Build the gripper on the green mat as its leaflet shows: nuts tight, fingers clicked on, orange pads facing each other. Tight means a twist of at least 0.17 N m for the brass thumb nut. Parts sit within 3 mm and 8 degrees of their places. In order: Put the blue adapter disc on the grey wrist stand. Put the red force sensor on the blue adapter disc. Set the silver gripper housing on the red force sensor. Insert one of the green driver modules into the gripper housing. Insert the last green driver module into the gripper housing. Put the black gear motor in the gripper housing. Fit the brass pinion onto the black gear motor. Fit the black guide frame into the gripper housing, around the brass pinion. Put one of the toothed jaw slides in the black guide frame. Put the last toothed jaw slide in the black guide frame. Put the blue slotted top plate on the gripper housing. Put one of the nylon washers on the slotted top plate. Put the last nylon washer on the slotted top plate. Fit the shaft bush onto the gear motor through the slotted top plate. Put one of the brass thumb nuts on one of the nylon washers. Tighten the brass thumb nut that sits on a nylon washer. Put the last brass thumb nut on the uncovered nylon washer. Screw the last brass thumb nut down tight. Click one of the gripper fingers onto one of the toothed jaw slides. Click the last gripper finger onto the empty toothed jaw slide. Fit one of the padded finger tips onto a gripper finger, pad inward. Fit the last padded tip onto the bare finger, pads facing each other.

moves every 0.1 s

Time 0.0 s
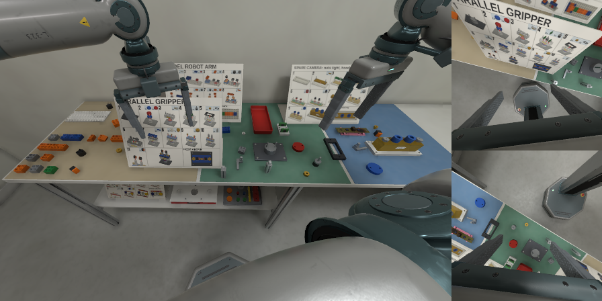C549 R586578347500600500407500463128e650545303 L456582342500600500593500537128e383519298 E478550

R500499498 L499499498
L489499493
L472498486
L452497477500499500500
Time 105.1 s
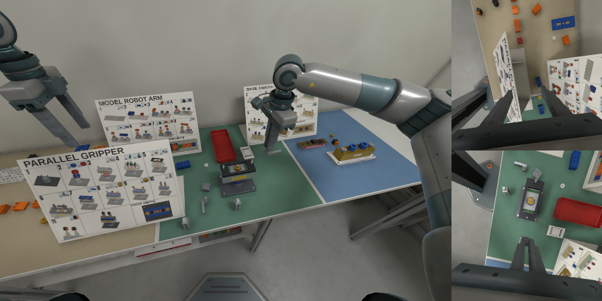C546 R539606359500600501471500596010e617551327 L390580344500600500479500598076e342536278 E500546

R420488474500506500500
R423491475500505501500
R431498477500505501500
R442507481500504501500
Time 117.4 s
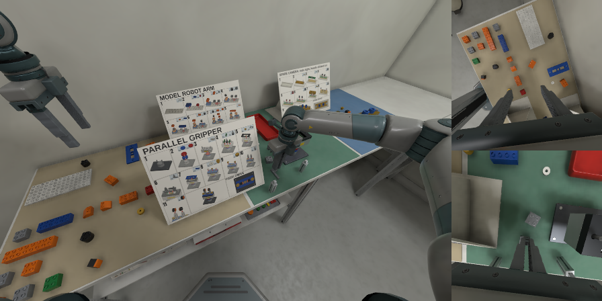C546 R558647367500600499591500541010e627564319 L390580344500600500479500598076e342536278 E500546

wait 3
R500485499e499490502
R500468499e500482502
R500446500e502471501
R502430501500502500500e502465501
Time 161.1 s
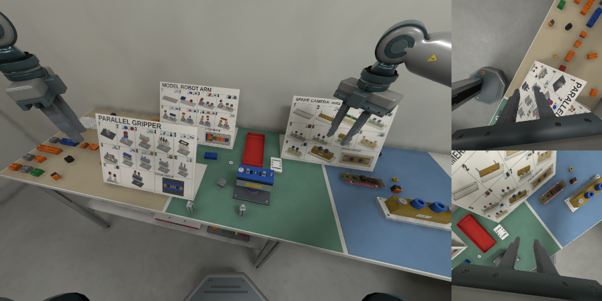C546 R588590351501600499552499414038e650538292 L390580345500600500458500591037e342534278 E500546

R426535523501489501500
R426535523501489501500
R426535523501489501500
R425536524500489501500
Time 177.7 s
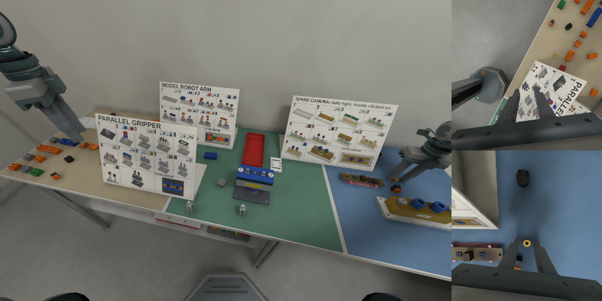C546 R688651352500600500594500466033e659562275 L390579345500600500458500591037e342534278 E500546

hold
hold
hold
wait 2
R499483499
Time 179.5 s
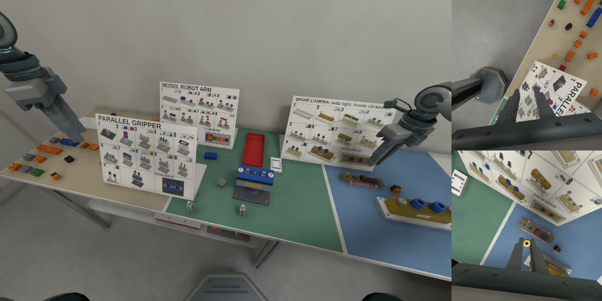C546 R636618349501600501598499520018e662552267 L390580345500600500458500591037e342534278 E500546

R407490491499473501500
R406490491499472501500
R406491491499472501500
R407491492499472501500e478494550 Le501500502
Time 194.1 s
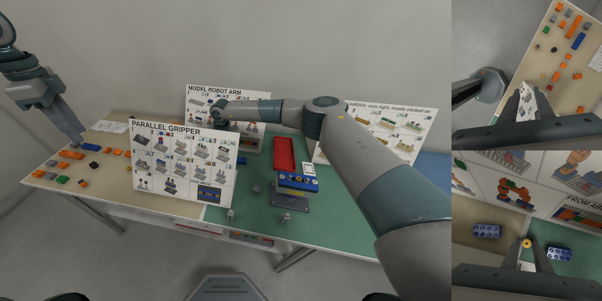C546 R495651386500600500600500493032e566563343 L390580344500600500458500591037e342534277 E500546

R501499499
hold
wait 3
R501483499
R501466499
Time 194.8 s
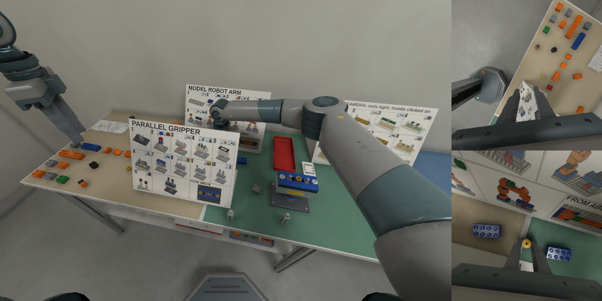C546 R496651386501600499600499493024e566563343 L390580344500600500458500591037e342534277 E500546

R501442498
R503427496500498500500
R508421493500488500500
R512424488500476500500
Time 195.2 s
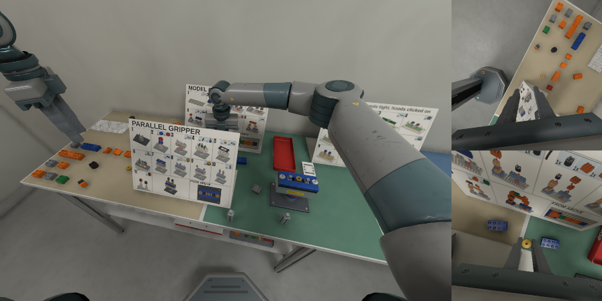C546 R496630386500600500600500496024e569551343 L390580344500600500458500591037e342534277 E500546

R518430483499461500500e521460495
R523436479499451500500e526463493
R526439476499444500500
R528441475499442500500
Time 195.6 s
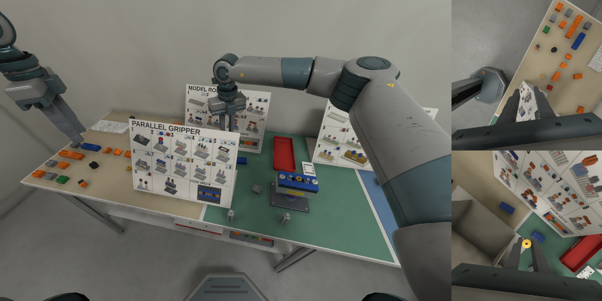C546 R501612381500600500594500535024e578538341 L390580344500600500458500591037e342534277 E500546

R528441475499441500500
R528441474499441500500
R529442474499440500500
R529447473499440499500
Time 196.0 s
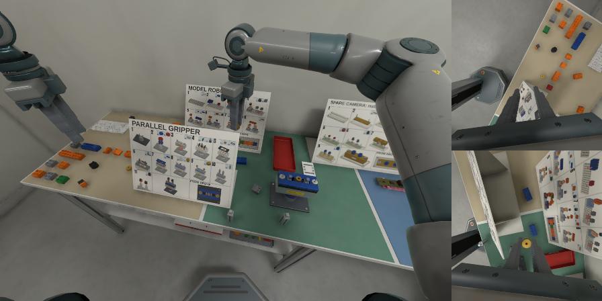C546 R509593373500600501553500585024e588530337 L390580344500600500458500591037e342534277 E500546

R529462474499440499500
R528480474499440499500
R528498475499440500500
R529511475499441500500e530516492
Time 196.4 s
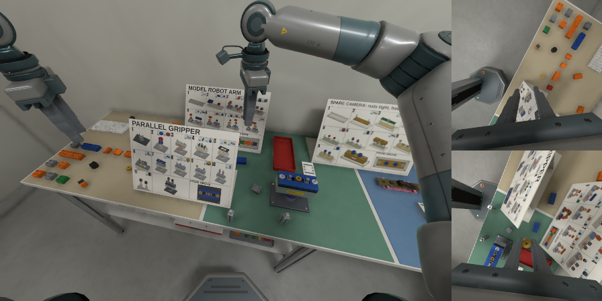C546 R519582365500600500482500598024e597528334 L390580344500600500458500591037e342534277 E500546

R529517475499441500500
R529520474499441500500
R528521474499441500500
R528521474499441500500
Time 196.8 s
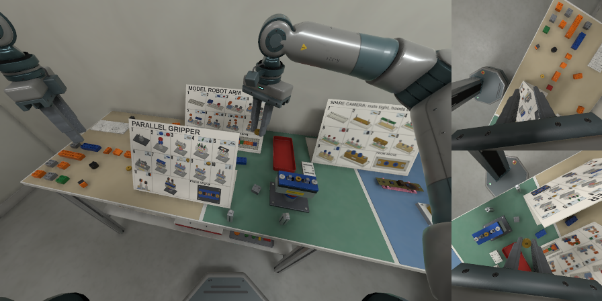C546 R528588357500600500426500567024e608535330 L390580344500600500458500591037e342534277 E500546

R528521474500441500500
R528521474500441500500e529521486
R529521474500441500500e527519485
R529521474499441499500e528519484
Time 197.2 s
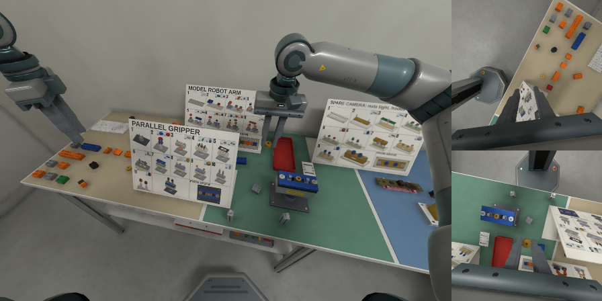C546 R535594350500600500401500516024e617542326 L390580344500600500458500591037e342534277 E500546

R528521474499440499500e526520484
R528521474499441499500e526521483
R526520476500443500500e524518482
R524521478500447500500
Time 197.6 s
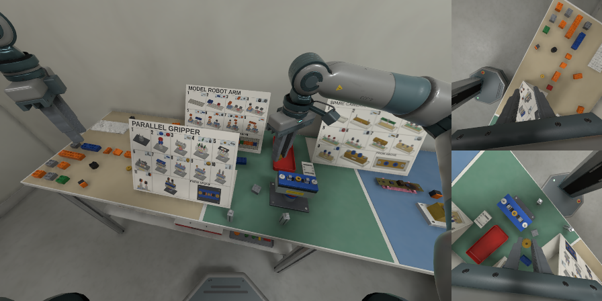C546 R545602341500600500416500446024e626548320 L390580344500600500458500591037e342534277 E500546

R519523482500457500500
R515526486499469500500
R509525491
R505522495500492500500
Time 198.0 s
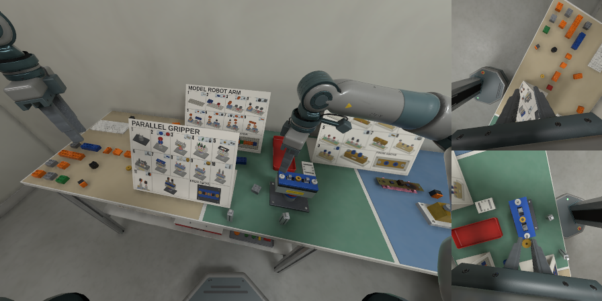C546 R550608337500600500442500418024e631554316 L390579345500600500458500591037e342534277 E500546

R502514497
hold
R501502499
hold
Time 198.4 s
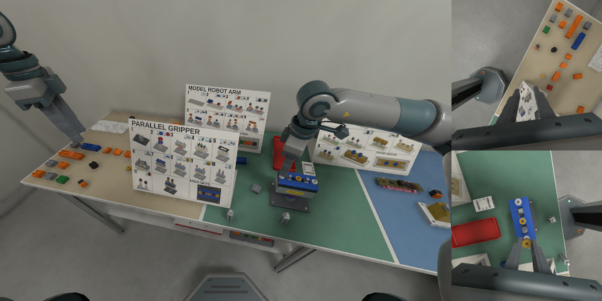C546 R550613336500600500446500416024e632556315 L390579345500600500458500591037e342534277 E500546

hold
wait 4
R502501498
R503502498
hold
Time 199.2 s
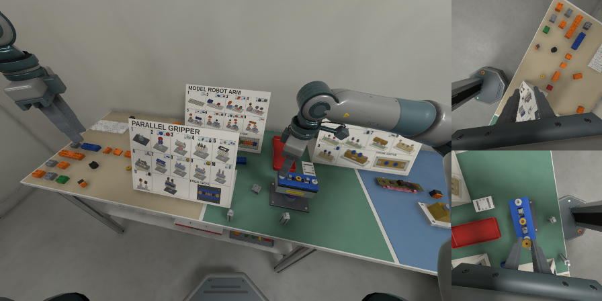C546 R551614336500600500446500416024e632556315 L390580344500600500458500591037e342534277 E500546

R502502498
R501502498
R501503498
R501504499
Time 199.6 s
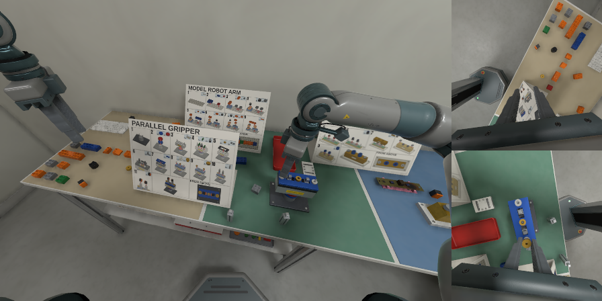C546 R551615336500600500446500416024e633557315 L390579345500600500458500591037e342534277 E500546

R501505499
R501506499
R501506499
hold
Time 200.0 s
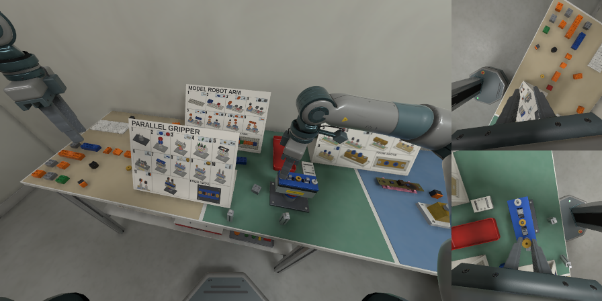C546 R551617336500600500446500416024e633558314 L390580344500600500458500591037e342534277 E500546

hold
hold
R501500498500523500500
R500500498500547500500e499500501
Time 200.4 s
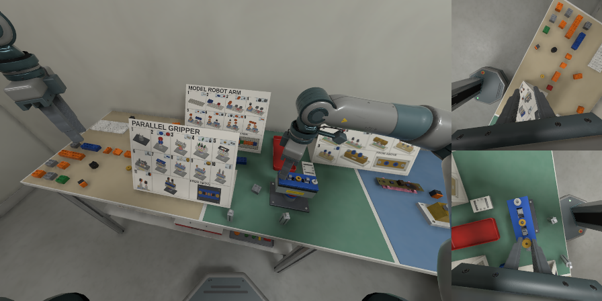C546 R551617336500600500445500416024e633558314 L390580345500600500458500591037e342534277 E500546

R500500498500566500500
R500500498500573500500
R499500498500575500500e498499502
R499500498500576500500
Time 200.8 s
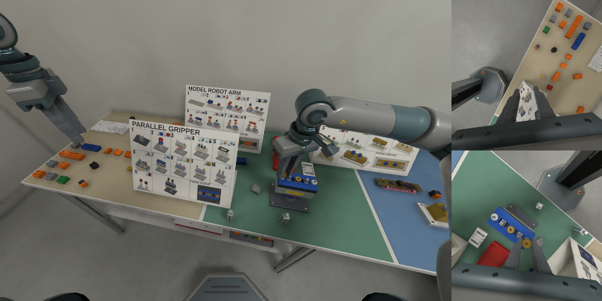C546 R551618336500600500405500470024e633559315 L390580345500600500458500591037e342534277 E500546

R499500499500576500500
R499500499500576500500
R499500499500576500500e498500502
R499500499501576500500
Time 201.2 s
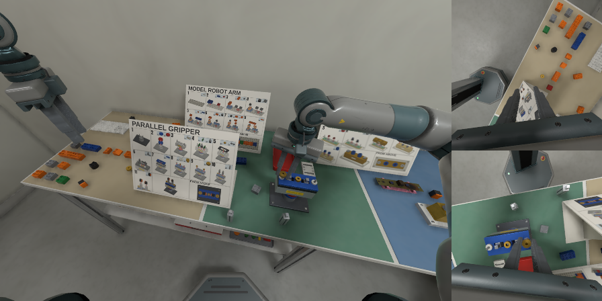C546 R550618336500600500414500551024e632559315 L390580344500600500458500591037e342534277 E500546

R500500500501576500500
R500500500501576500500e500498501
R500500501500577500500
R500500501500577500500
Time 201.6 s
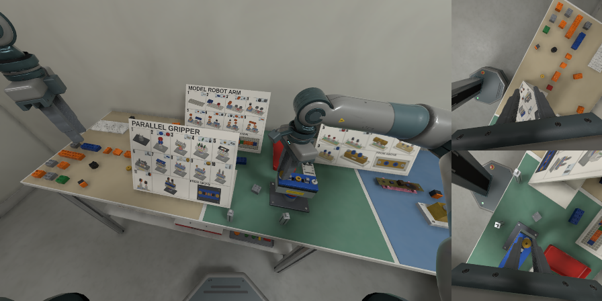C546 R550617336501600500490500600024e632557316 L390579344500600500458500591037e342534277 E500546

R501500501501577500500
R501500501501576500500
R502500500501576500500e501500499
R502500500501576500500
